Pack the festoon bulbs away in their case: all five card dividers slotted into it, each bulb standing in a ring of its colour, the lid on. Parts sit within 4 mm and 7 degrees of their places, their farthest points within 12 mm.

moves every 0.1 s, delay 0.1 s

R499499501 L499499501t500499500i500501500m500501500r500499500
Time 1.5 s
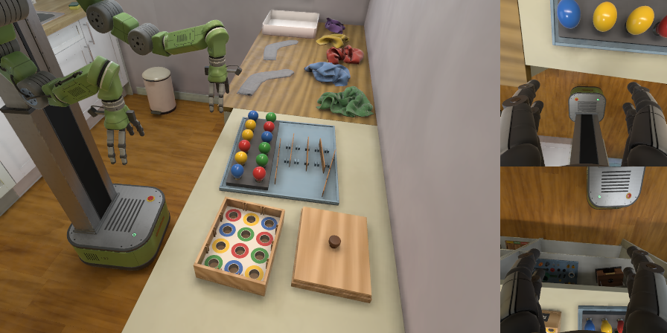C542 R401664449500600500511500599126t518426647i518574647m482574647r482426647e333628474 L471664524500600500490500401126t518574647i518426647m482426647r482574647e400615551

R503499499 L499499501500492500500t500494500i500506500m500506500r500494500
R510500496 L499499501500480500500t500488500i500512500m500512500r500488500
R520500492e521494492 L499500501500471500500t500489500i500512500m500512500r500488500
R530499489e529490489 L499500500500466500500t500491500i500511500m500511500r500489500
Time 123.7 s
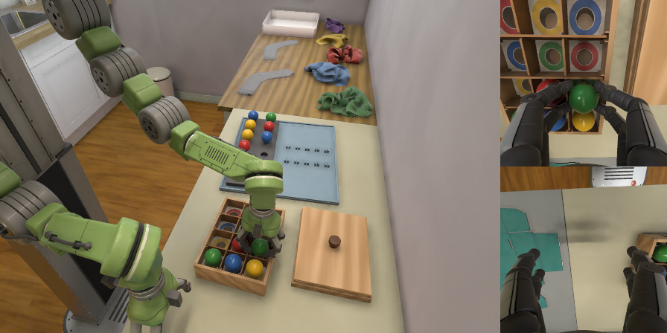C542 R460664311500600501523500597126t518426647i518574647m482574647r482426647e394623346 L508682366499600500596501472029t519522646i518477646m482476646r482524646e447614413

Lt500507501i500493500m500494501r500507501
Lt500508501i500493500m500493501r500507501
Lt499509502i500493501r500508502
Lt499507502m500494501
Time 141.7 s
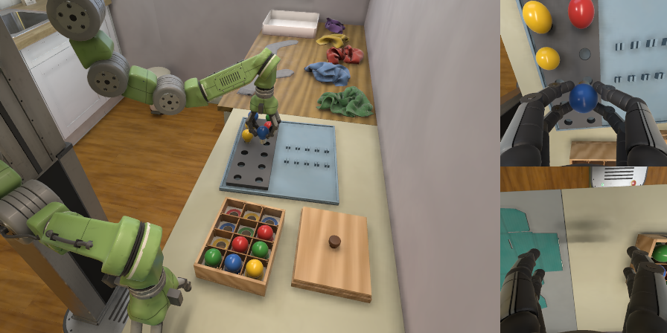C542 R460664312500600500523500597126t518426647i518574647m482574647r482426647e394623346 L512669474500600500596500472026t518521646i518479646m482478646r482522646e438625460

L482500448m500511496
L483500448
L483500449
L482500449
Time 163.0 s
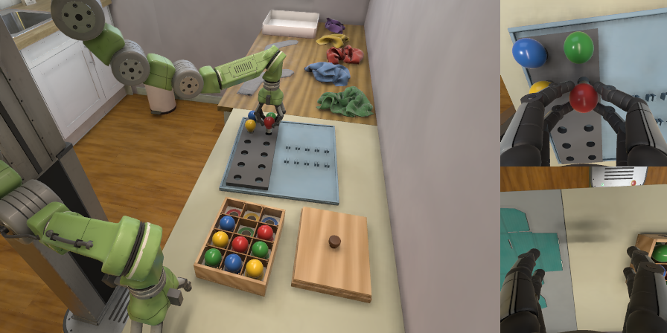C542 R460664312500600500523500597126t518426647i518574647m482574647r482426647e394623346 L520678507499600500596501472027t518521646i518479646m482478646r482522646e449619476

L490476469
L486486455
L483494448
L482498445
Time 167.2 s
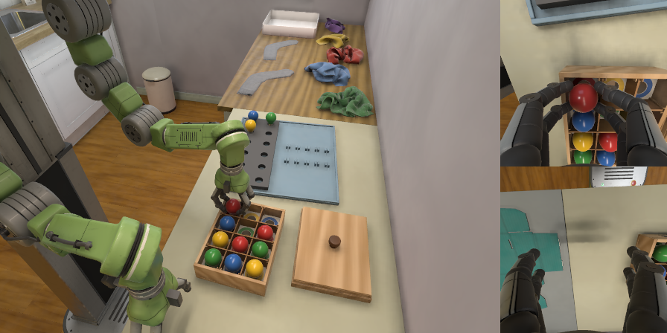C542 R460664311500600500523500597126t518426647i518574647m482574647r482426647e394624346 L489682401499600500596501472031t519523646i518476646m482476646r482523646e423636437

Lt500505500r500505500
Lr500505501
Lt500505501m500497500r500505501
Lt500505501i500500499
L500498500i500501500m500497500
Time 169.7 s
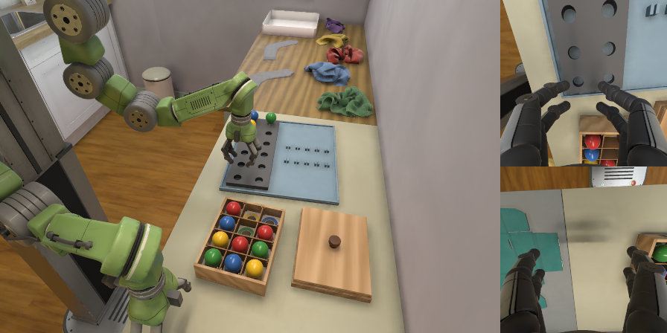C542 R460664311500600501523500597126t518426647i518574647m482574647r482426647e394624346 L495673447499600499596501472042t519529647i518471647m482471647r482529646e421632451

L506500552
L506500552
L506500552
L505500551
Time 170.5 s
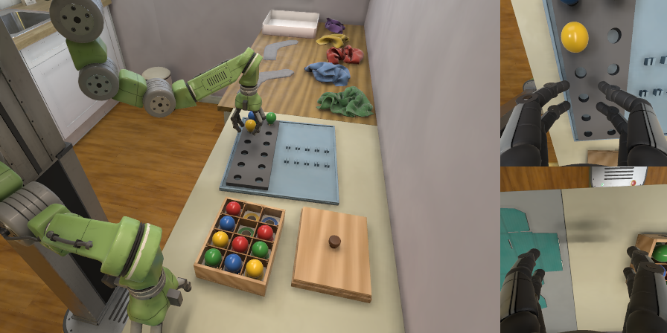C542 R460664312500600500523500597126t518426647i518574647m482574647r482426647e394624346 L500674492499600499596501472042t519529647i518471647m482471647r482529646e429628465

L504500541
L503499532
L502499523
L501499513
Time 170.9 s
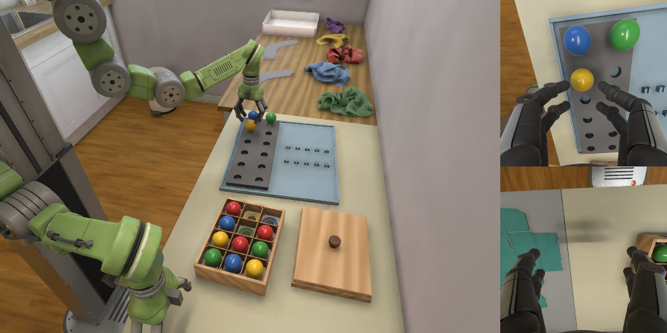C542 R460664312500600500523500597126t518426647i518574647m482574647r482426647e394624346 L502675509499600499596501472042t519529647i518471647m482471647r482529646e434625473

L499499504
hold
hold
hold
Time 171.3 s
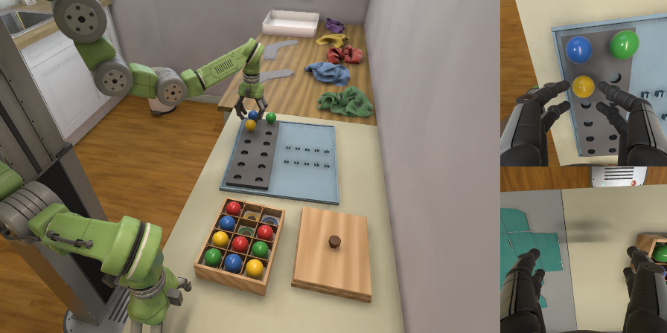C542 R460664312500600500523500597126t518426647i518574647m482574647r482426647e394624346 L502675511499600500596501472042t519529647i518471647m482471647r482529646e435625475

hold
hold
L499499499
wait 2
L498505499
L498512500
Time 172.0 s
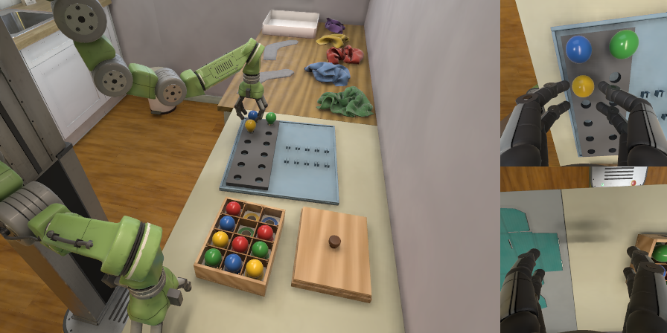C542 R460664312500600500523500597126t518426647i518574647m482574647r482426647e394624346 L502675511499600500596501472042t519529647i518471647m482471647r482529646e435625474

L498516500
L499517500
L499516500
L498512500t500496500i500503500m500504500r500498500
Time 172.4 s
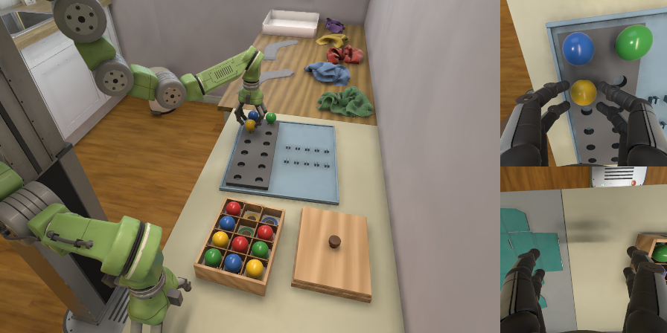C542 R460664312500600500523500597126t518426647i518574647m482574647r482426647e394624346 L502682511499600500596501472042t519529647i518471647m482471647r482529646e435627474

L498507499t500494500i500505500m500506500r500495500
Lt500494500i500505500
L499500500i500505500m500505500r500495500
Lt500497499i500503499m500504499r500498500
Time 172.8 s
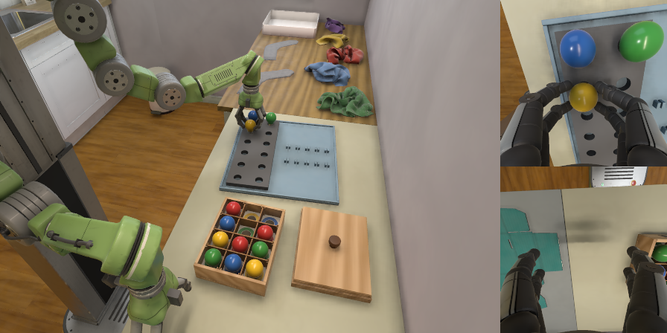C542 R460664312500600500523500597126t518426647i518574647m482574647r482426647e394624346 L502685511499600500596501472032t519523647i518476647m482476647r482525646e434628474

Lt500494498i500507498m500508497r500494498
Lt500491497i500512497m500513496r500489497
L499498499t500490497i500512496m500513496r500487496
L499495499
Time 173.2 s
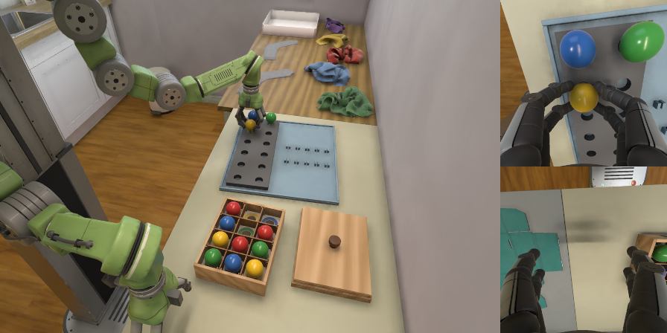C542 R460664312500600500523500597126t518426647i518574647m482574647r482426647e394624346 L502685511499600500596501472027t519522646i518479646m482478646r482522646e434628474

L499491499r500489497
L499485499t499492497i500509497m500511497r500490497
L499479499m500510497r500491497
L499473493t500493497
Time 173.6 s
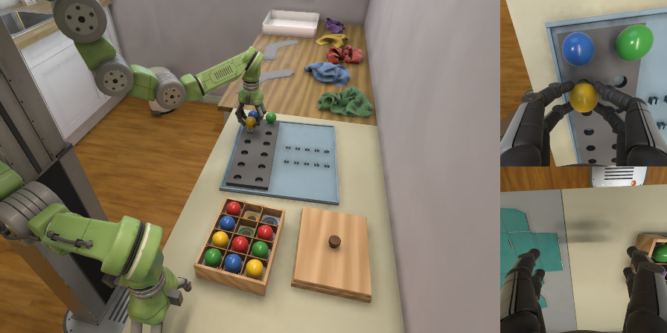C542 R460664312500600500523500597126t518426647i518574647m482574647r482426647e394624346 L502680511499600500596500472027t519521646i518479646m482478646r482522646e434627474

L499469484t500493498
L499476467t500492497i500510497m500512496r500490497
L499486452
L499494444
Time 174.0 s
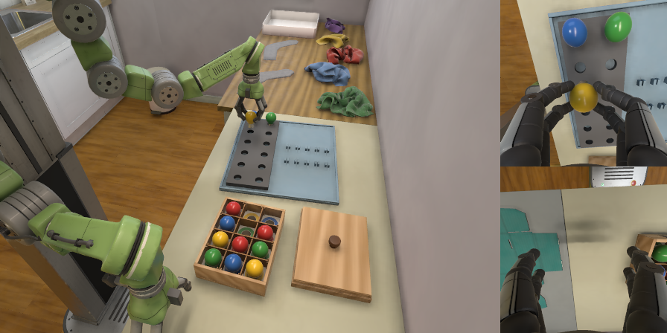C542 R460664312500600500523500597126t518426647i518574647m482574647r482426647e394624346 L502670501500600500596500472027t519521646i518479646m482478646r482522646e434625471

L499497442i500511497r500489497
L499499443
L499500443
L499500444
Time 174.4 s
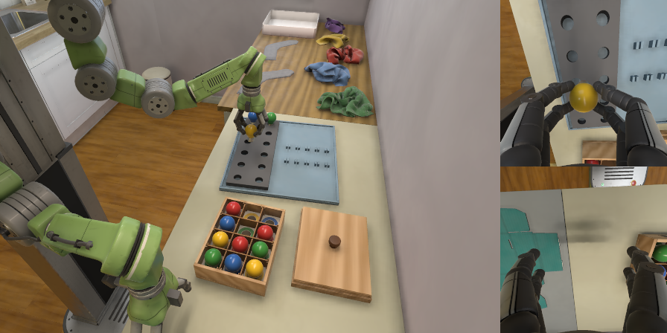C542 R460664312500600500523500597126t518426647i518574647m482574647r482426647e394624346 L502669476499600501596501472027t519521646i518479646m482479646r482522646e430627461

L499500444
L499500444
L499500444
L499499444
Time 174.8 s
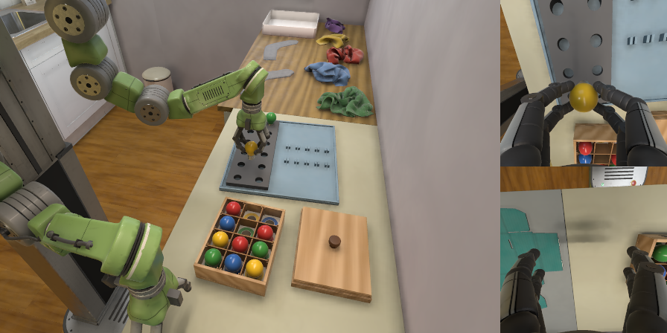C542 R460664312500600500523500597126t518426647i518574647m482574647r482426647e394624346 L502669451499600501596501472027t519521646i518479646m482479646r482522646e428628453

L499499444
L499499445
L499500445
L499500444
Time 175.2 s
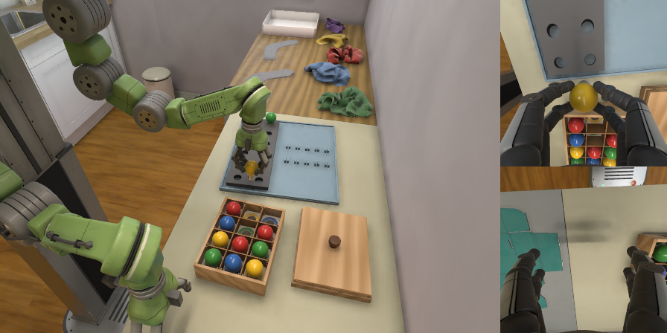C542 R460664312500600500523500597126t518426647i518574647m482574647r482426647e394624346 L503669427499600501596501472027t519521646i518479646m482479646r482522646e431628445

L499499446
L499500451
L499502458
L499504470
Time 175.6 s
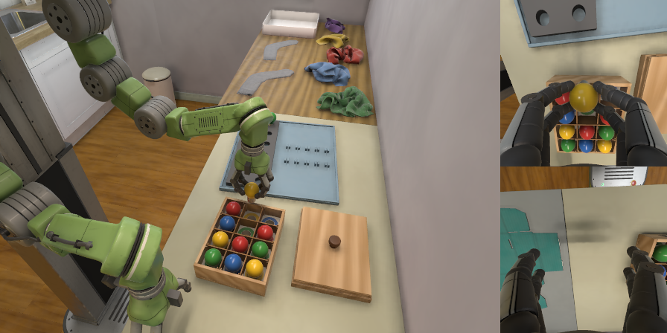C542 R460664311500600500523500597126t518426647i518574647m482574647r482426647e394624346 L503670404499600501596501472027t519521646i518479646m482479646r482522646e435627435

L499504482
L499503492
hold
hold
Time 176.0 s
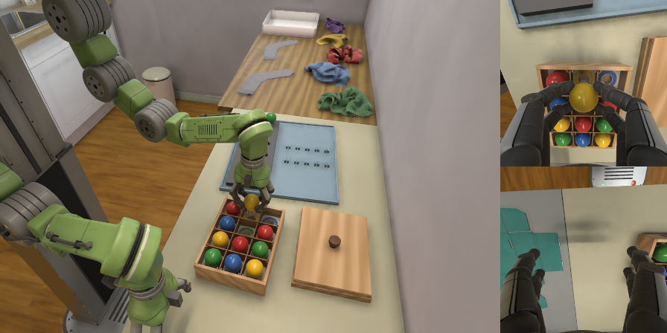C542 R460664311500600501523500597126t518426647i518574647m482574647r482426647e394624346 L503672396499600501596501472027t519521646i518479646m482479646r482522646e437627431

hold
hold
hold
L499499502
hold
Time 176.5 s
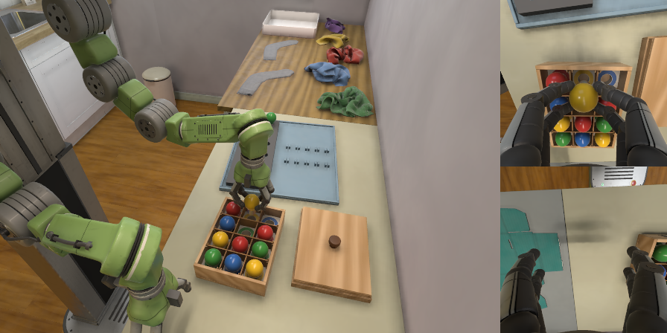C542 R460664311500600501523500597126t518426647i518574647m482574647r482426647e394624346 L503672396499600500596501472027t519521646i518479646m482479646r482522646e437627431

L500499502
hold
hold
hold
L498507501
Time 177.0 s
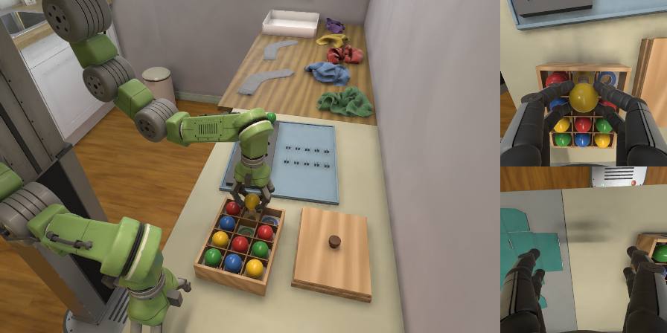C542 R460664311500600500523500597126t518426647i518574647m482574647r482426647e394624346 L503672397499600500596501472027t519521646i518479646m482479646r482522646e437627431

L497514501
L498517501
L499517501
L499515501
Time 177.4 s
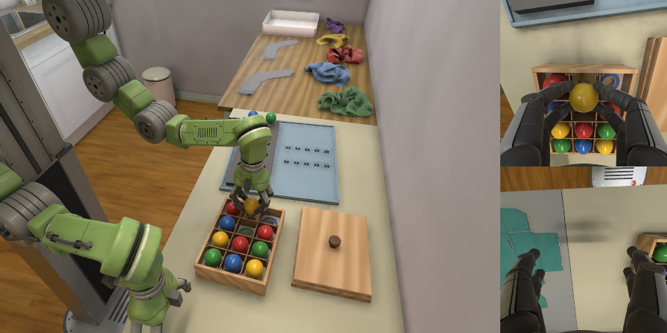C542 R460664311500600500523500597126t518426647i518574647m482574647r482426647e394624346 L502677397499600500596501472027t519521646i518479646m482479646r482522646e436629432

L499512501t499494498i500508497m500509497r500492497
L499506501t500498499i500503499m500503499r500497499
Lt500501500i500499500m500499500r500501500
L498500501t500501500i500499500r500501500
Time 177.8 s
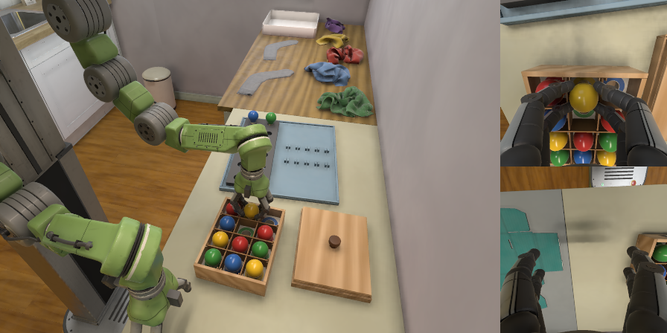C542 R460664311500600500523500597126t518426647i518574647m482574647r482426647e394624346 L503682397499600500596501472027t519522646i518478646m482478646r482522646e435631432

Lt500502500i500498500m500498500r500502500
Lt500502500i500497500m500497500r500502500
Lt500505500i500494500m500493500r500505500
Lt500506501i500493501m500492501r500506501
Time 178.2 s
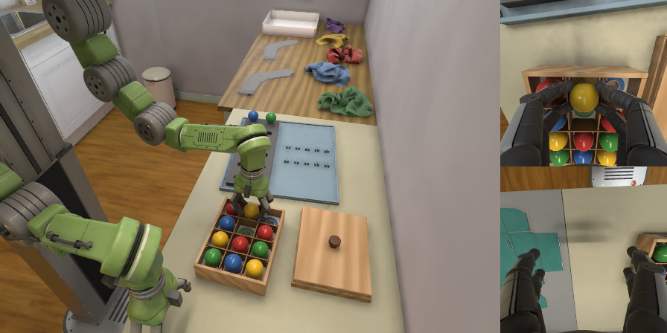C542 R460664311500600500523500597126t518426647i518574647m482574647r482426647e394624346 L502682397499600500596501472030t519524646i518477646m482478646r482524646e435631432

Lt499507501i500492501m500491501r500507501
Lt499507501i500492501m500491501r500506501
Lt499507501i500491502m500491502r500506501
L499499501t500508501m500491502r500506501
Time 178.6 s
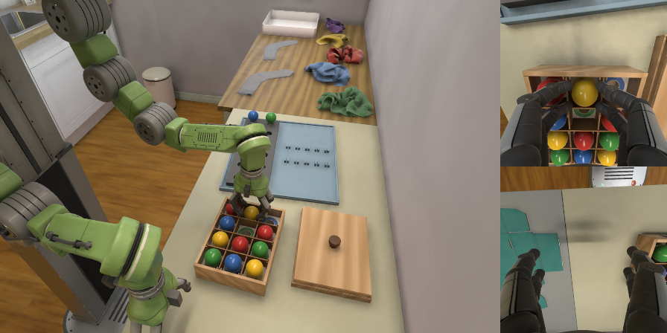C542 R459664311500600500523500597126t518426647i518574647m482574647r482426647e394624346 L502682397499600500596501472035t518526646i518474645m482475645r482528646e435631432

L499497501i500491502m500490502r500506501
L499497501t500504501r500505501
Lt500498500i500501500m500502500
Lt500496500i500504499m500505499r500498500
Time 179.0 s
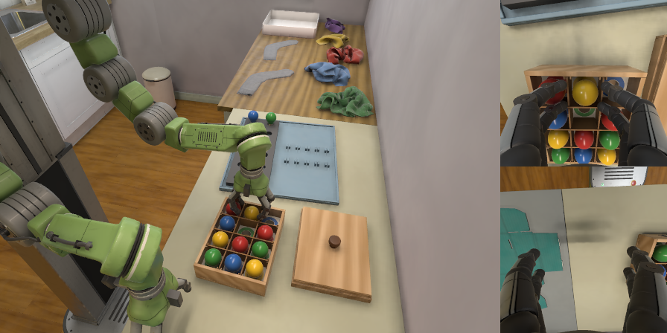C542 R460664311500600501523500597126t518426647i518574647m482574647r482426647e394624346 L502681397499600500596501472051t518533647i518466647m482465647r482532647e435630432

Li500505499
L499498501r500496500
L500492502m500502500
L501485506r500498500
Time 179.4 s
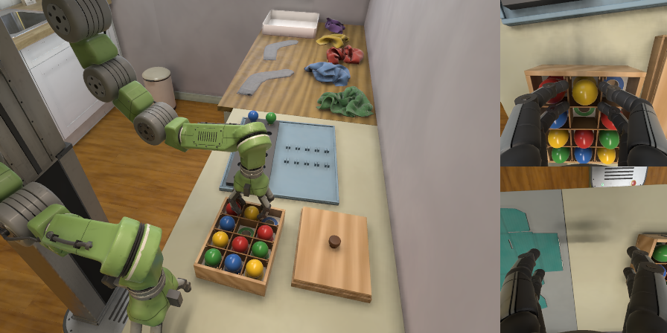C542 R460664311500600500523500597126t518426647i518574647m482574647r482426647e394624346 L502681397499600500596501472043t518529647i518470646m482470646r482531647e435630432

L502482520
L505482534
L507489546
L508496552
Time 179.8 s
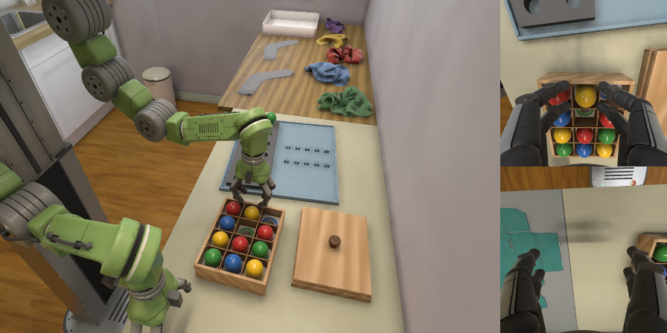C542 R460664311500600501523499597126t518426647i518574647m482574647r482426647e394624346 L504674405499600500596501472043t518529647i518471646m482471647r482529647e435629435

L508500555
L509501555
L509501554
L508501554
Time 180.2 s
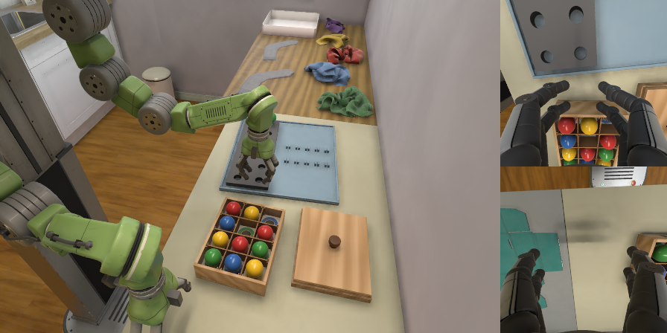C542 R460664312500600501523500597126t518426647i518574647m482574647r482426647e394624346 L507673428499600499596501472043t518529647i518471646m482471647r482529647e435629444

L508500553
L508500554
L508501554
L508501554
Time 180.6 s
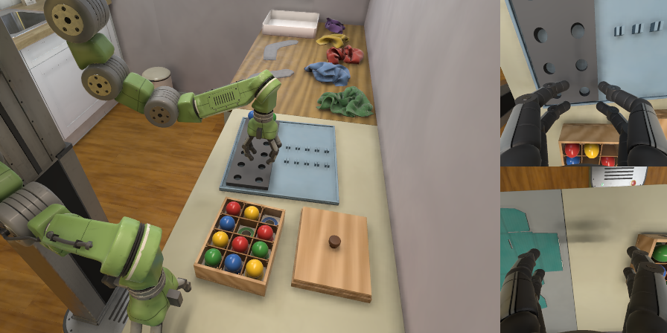C542 R460664311500600501523500597126t518426647i518574647m482574647r482426647e394624346 L511674451499600499596501471043t518529647i518471646m482471647r482529647e436628452

L508500554
L509500554
L508500553
L508500554
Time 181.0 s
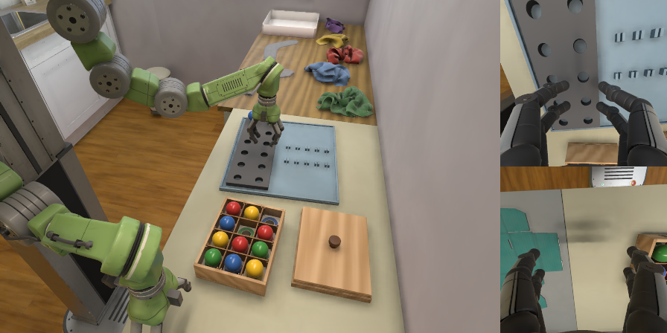C542 R460664312500600500523500597126t518426647i518574647m482574647r482426647e394624346 L515674475499600499596501471043t518529647i518471646m482471647r482529647e441626461

L508500553
L508500553
L508500553
L508500552
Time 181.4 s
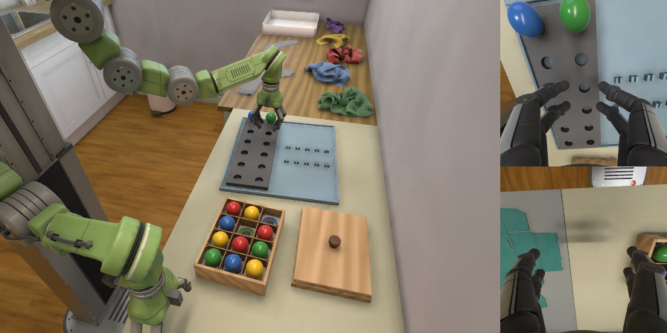C542 R460664312500600500523500597126t518426647i518574647m482574647r482426647e394624346 L519675499499600499596501471043t518529647i518471646m482471647r482529647e447620472

L507499547
L506499540
L504499529
L502498519
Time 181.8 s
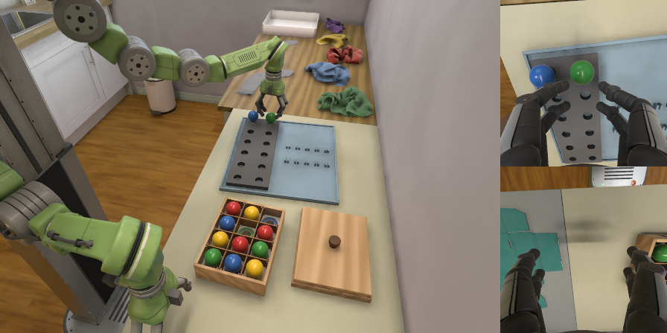C542 R460664312500600500523500597126t518426647i518574647m482574647r482426647e394624346 L522675520499600499596501472043t518529647i518471646m482471647r482529647e454611484

L501498508
hold
hold
L498499499
